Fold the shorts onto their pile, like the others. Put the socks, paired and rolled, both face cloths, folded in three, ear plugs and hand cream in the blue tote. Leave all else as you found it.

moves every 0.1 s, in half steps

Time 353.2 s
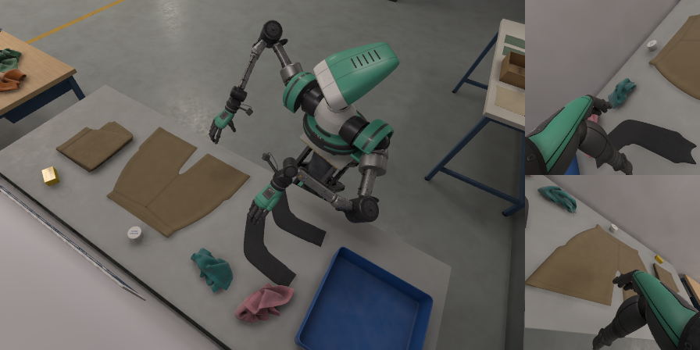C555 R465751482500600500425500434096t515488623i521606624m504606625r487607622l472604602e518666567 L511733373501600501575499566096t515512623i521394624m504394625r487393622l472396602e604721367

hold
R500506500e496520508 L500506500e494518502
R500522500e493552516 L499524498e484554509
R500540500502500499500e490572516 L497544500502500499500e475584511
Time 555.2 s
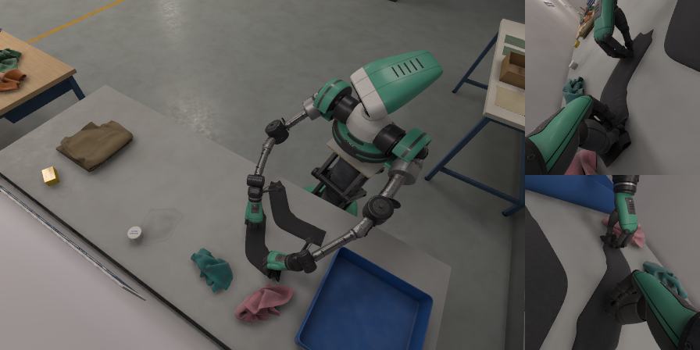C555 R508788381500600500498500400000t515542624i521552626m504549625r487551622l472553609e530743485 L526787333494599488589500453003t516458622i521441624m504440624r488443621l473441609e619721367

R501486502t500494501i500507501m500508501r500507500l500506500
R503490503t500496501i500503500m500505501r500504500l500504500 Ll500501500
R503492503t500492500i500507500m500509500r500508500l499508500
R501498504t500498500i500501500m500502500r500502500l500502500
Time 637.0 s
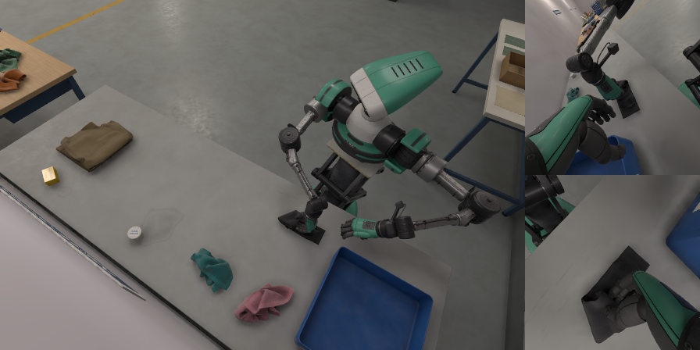C555 R555782384444576533565565461006t516538623i521558625m504559625r487555621l472557609e542724453 L604748354500600500590500457052t515487624i521419625m504419625r487419621l473417609e705705364

R506498498491500486500t499492501i500506500m500506501r500509500l499509500
R504500499491500486500t499494501i500504500m500503500l500507500
R503500497491500484500t500489501i500508500m500507500r500509500l500508500
R503500497490500482500t500496500i500502500m500502500r500504500l501504500
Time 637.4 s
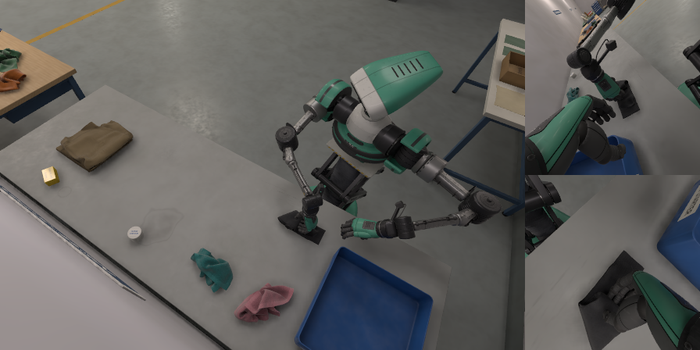C555 R557782383453584528572554457023t515528625i521565625m504565625r487566622l472567609e539726457 L604748354500600500590500457052t515487624i521419625m504419625r487419621l473417609e705705364

R504500499489500481500t500494500i500506500m500506500r500507500l500507500
R504500499486500478500t500499500i500502500m500502500r500502500l500503500
R503502497484500472500t500495500i500505500m500505500r500505500l500506500
R502504499480500467500t500498500i500502500m500502500r500502500l500502500
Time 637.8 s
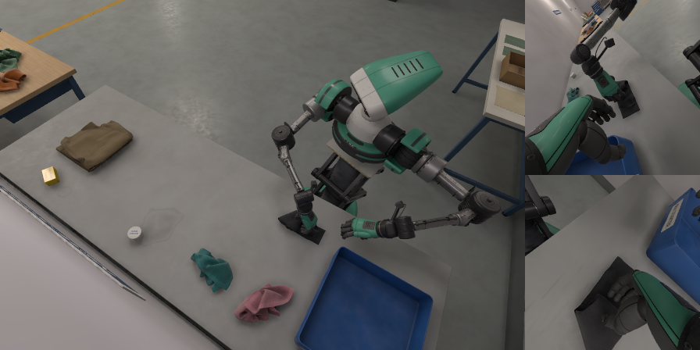C555 R558783382470594518581535452031t515524624i521570625m504570625r487570621l472573609e536730462 L604748354500600500590500457052t515487624i521419625m504419625r487419621l473417609e705705364

R500504500480500467500t500495500i500505500m500505500r500505500l500505500
R500502500481500469500t500498500i500502500m500502500r500502500l500502500
R500502500484500472500t500495500i500505500m500505500r500505500l500504500
R498500501487500475500r500503500l500503500
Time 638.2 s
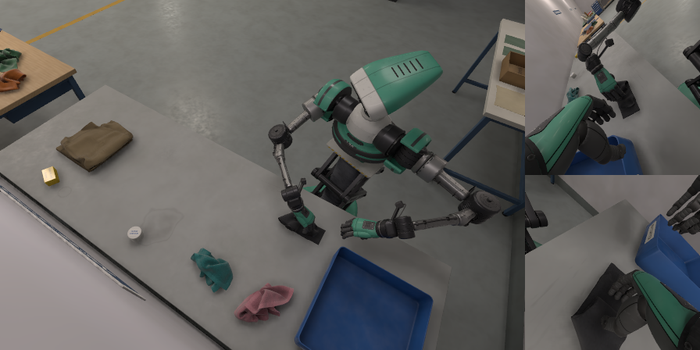C555 R559784382491599505586510449040t515519624i521574625m503574625r487575622l472577609e534737470 L604748354500600500590500457052t515487624i521419625m504419625r487419621l473417609e705705364

R498490501488500479500
R496480501487500482500t500498500
R495470504490500485500e490498516
R494462505494500487500t501500500
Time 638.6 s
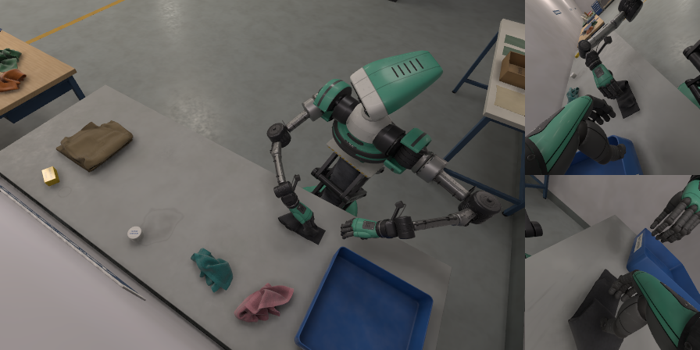C555 R559779382504600497586495449044t515517624i521576625m503576625r487576622l472578609e532739475 L604747354500600500590500457052t515487624i521419625m504419625r487419621l473417609e705705364

R495462504494500490500t500501500
R497470503496500493500
R498482501
hold
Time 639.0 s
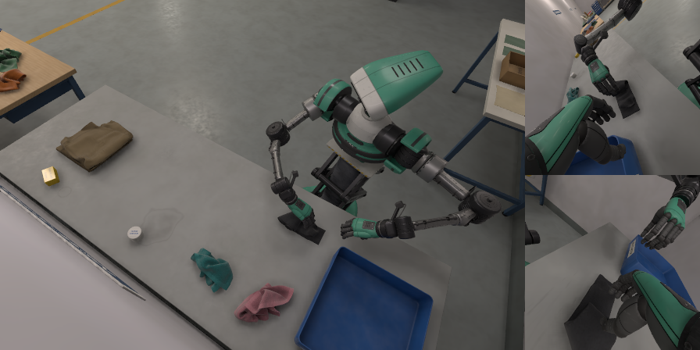C555 R558774382509599495585490449043t515518624i521576625m503576625r487576622l472578609e531738476 L604748354500600500590500457052t515487624i521419625m504419625r487419621l473417609e705705364

hold
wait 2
R488500510497500497500t500499500i500501500m501501500r500501500l500501500 L509498498t500501500i500499500r500499500l500499500
R477498519495500494500t500497500i500502500m501502500r500503500l500502500 L516496494t500502500m500499500
R468498527496500493500m500502500l500502500 L524496491
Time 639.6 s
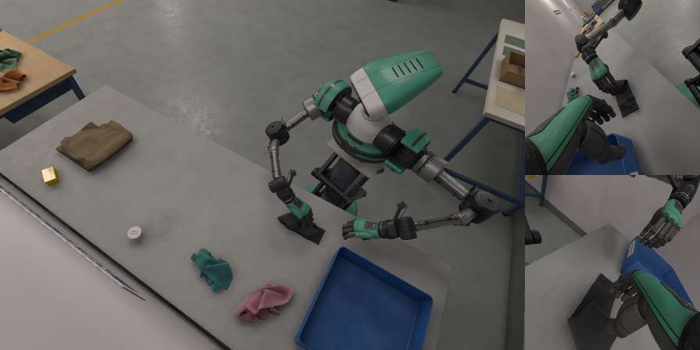C555 R556774384511599493585487449045t515517624i521577625m504577625r487577622l472579609e530739478 L605747354500600500590500457053t515487624i521419625m504419625r487418621l473416609e706706364

R465498530496498493500t500497500i500502500m500502500r500503500l500503500 L529496488t500502500i500498500m500498500r500498500l500498500
R468500527496500493500l500502500 L534496484
R471500522496500495500t500499500l500501500 L534494484t500502500i500498500m500498500r500498500l500498500
R476506518 L538494486
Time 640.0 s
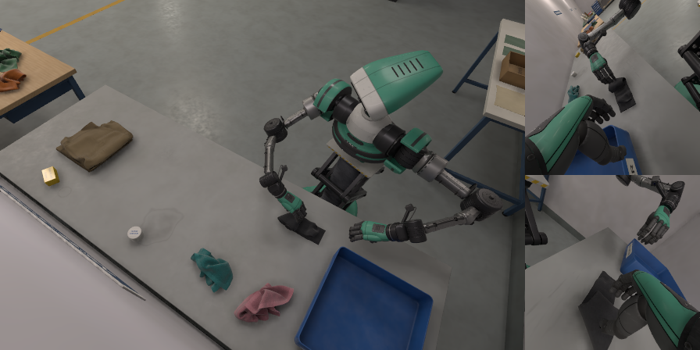C555 R549774389515598490585482450049t515514624i521579625m504579625r487580622l472582609e528740485 L612746351499600500590500457057t515489624i521417625m504417625r487416621l473414609e710707368

R479510512t500501500r500499500l500499500 L541496484t500502500i500498500m500498500r500498500l500499500e518514519
R482518510 L544496484i500499500e518518521
R484526509 L545496483t500502500i500498500m500498500r500498500l500499500e521518522
R488528507i500499500m500499500 L545494483m500499500e515512518
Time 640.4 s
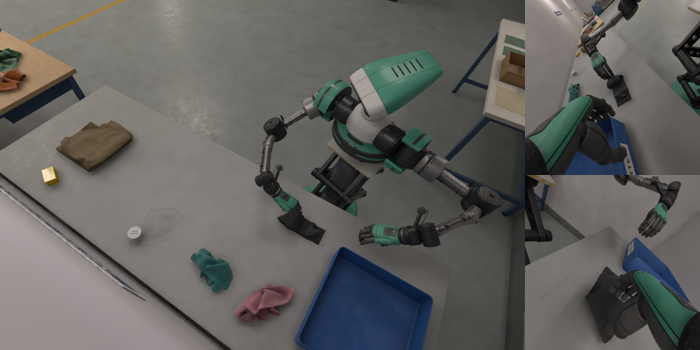C555 R545777392515598490585482450049t515515624i521579625m504579625r487579622l472581609e528741487 L621745347499600500590501457061t515491624i521415625m504415625r487415621l473413609e715711372

R494532505 L544498484t500502500i500498500m500498500r500498500l500501501e515512518
R496530501 L542498485l500500501
R497528500500500497500 L541500484t500503500i500498500m500498500r500498500l500497500
R500526500499500496500 L535500486m500498500
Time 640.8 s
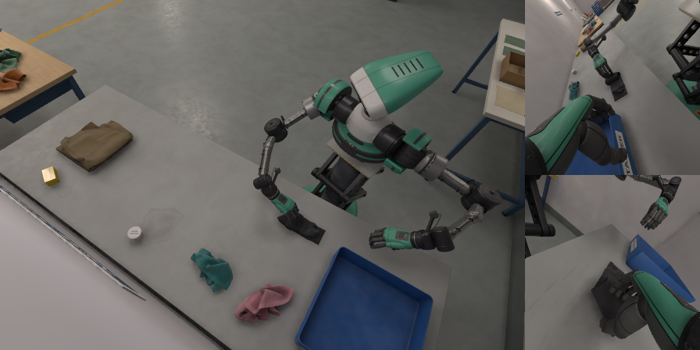C555 R544784393516598491585481450048t515515624i521578625m504578625r487579622l472581609e529743487 L631745343499600500590501457065t515493624i521413625m504413625r487413621l473411609e719713377

R500520500496500495500t500502500i500498500m500498500r500497500l500498500 L526500491
R500512500496500495500t501505500m500499500r500494500l500494500
R500504500496500495500t500502500m500498500r500498500l500499500 L504500499
R502502499496500495500t500501500m500499500r500495500l500495500
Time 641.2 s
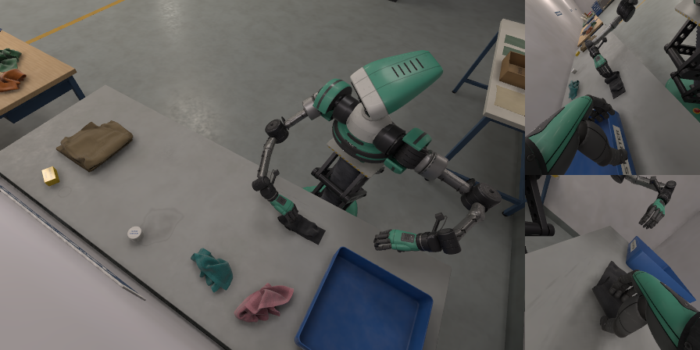C555 R544787392520597488584477451043t515518624i521577625m504577625r487575622l472577609e531745487 L634745342499600500590500457068t515495624i521412625m504412625r487412621l473411609e720714378

R503502497499502496500t500505499i500497500m500498500r500496500l500496500
R505502496499500496500t500504500i500496500m500496500r500497500
R507500496497500497500t500504500i500496500m500495500r500497500l500497500
R506500498497500497500t500503500i500496500m500496500
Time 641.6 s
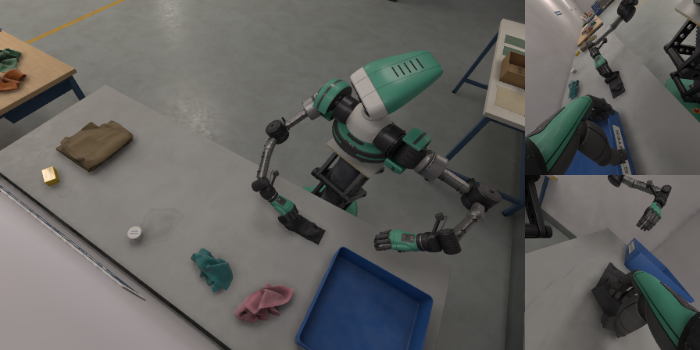C555 R545787392523596487583473451036t515522624i521573625m504572625r487571622l472573609e531746487 L634745342500600500590500457068t515495624i521412625m504412625r487412621l473411609e720714378

R505500496t500504500i500496500m500496500r500496500l500496500
Ri500496500m500496500
R504500499t500504500i500496500m500496500r500495500l500495500
R504500499t500504500i500496500m500496500r500497500
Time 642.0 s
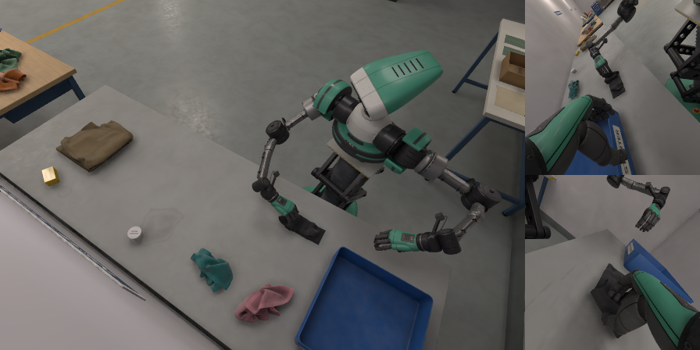C555 R546787391524596486583472451027t515526624i521568625m504568625r487567621l472569609e532746487 L634745342500600500590500457068t515495624i521412625m504412625r487412621l473411609e720714378

Rt500504500i500496500m500496500r500496500l500495500
R503500497t500504500i500496500m500496500r500497500
Rt500504500i500495500m500496500r500495500l500496500
R503500497t500505500i500495500m500495500
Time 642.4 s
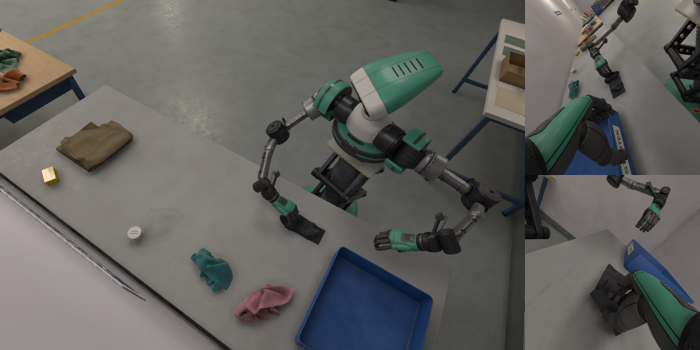C555 R547787391524596486583472451019t515530624i521564625m504563625r487562622l472563609e532747487 L634745342500600500590500457068t515495624i521412625m504412625r487412621l473411609e720714378

Rt500505500i500495500m500495500r500495500l500496500
Rt500505500i500494500m500495500
Rt500502500i500498500m500499500r500496500l500496500
Rt501507498i500495498m500498499r500496500l500495500
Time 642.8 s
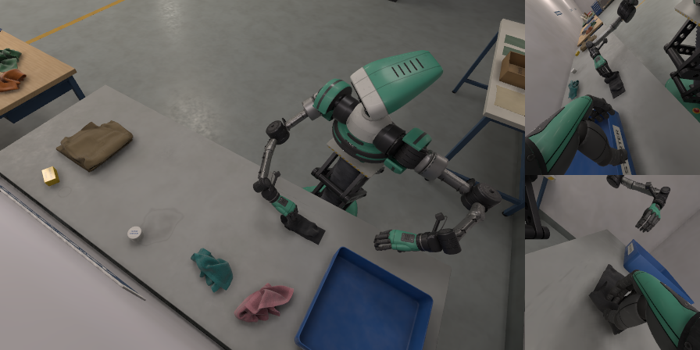C555 R547787391524596486583472451012t515532625i521560626m504559626r487557622l472559609e532746486 L634745342500600500590500457068t515495624i521412625m504412625r487412621l473411609e720714378

Rt501512496i499493497m500496498r500496500
Rt501514496i499492498
R503500500
Ri500493498l500499500
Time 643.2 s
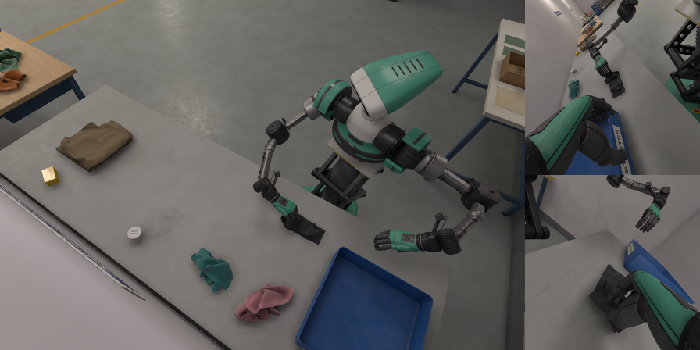C555 R547786391524596486583472451007t514537624i521559626m504558625r487554622l472555609e532747487 L634745342500600500590500457068t515495624i521412625m504412625r487412621l473411609e720714378

R500502500
Rm500496499r500499500
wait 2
Rr500498500
L499498498
hold
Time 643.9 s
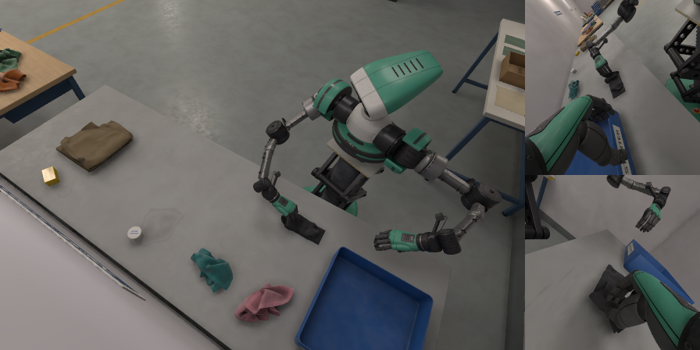C555 R547787391524596486583472451007t514536624i521558626m504558625r487553622l472554609e532747487 L634745342500600500590500457068t515495624i521412625m504412625r487412621l473411609e720714378

hold
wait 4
R502494499505500506500
R506486498507500512500
R509480495509500516500e486476493
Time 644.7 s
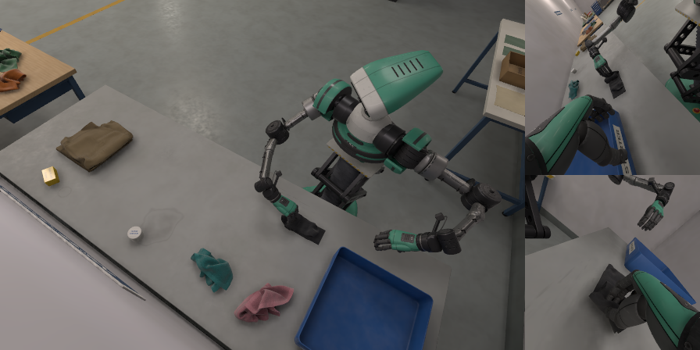C555 R548785390520597489584477450006t514536624i521558625m504558625r487552622l472554609e531745486 L634745342500600500590500457068t515495624i521412625m504412625r487412621l473411609e720714378

R512478495511500519500 L500500500
R513474494512500521500
R515474493514500522500
R516476491515500524500l500499500
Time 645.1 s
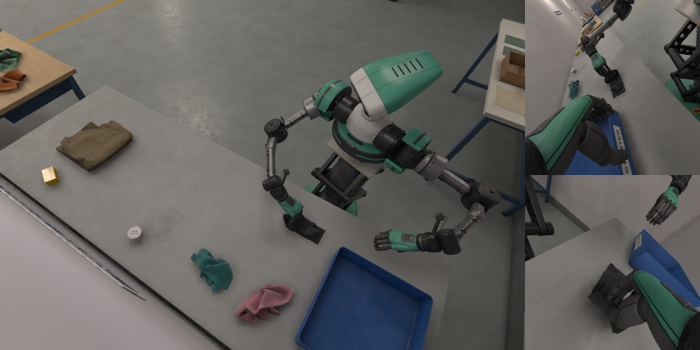C555 R550780389505600497586495449006t514536624i521558625m504557625r487552622l472554609e529739482 L634745342500600500590500457068t515495624i521412625m504412625r487412621l473411609e720714378

R516480491515500524500
R519484489512500524500
R521486488512500524500
R527488485515500524500
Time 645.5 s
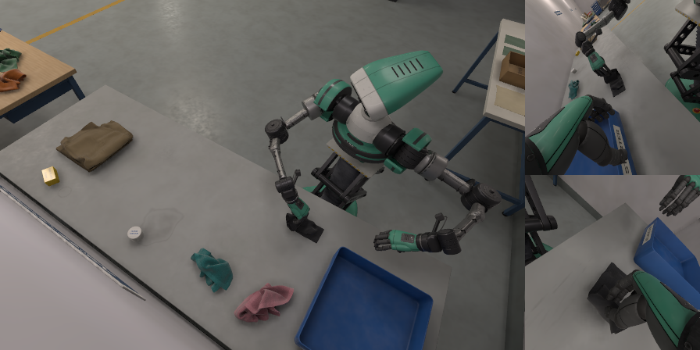C555 R553777387487599508585515450006t514536624i521558625m504557625r487552622l472553609e529734475 L634745342500600500590500457068t515495624i521412625m504412625r487412621l473411609e720714378

R530488483516500526500i499493498
R531490481515500527500
R531490481513500525500
R531494481512500524500
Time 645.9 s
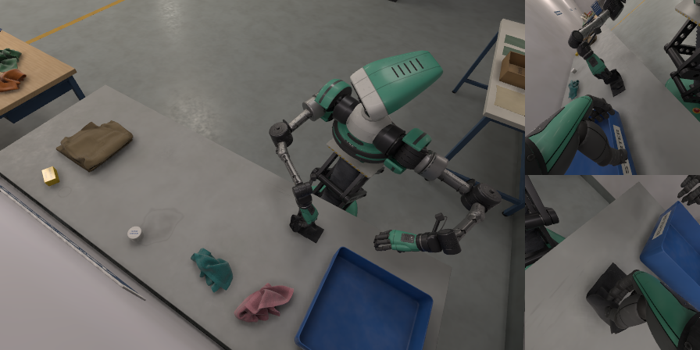C555 R559774384469593519580536453006t514536624i520557625m504557625r487552622l472553609e534728464 L634745342500600500590500457068t515495624i521412625m504412625r487412621l473411609e720714378

R530498483514500522500t502512497
R527502485512500521500
R524506485510500518500t502512496m500496499
R524514485509500516500i500493498r500499499l500499500e531478466
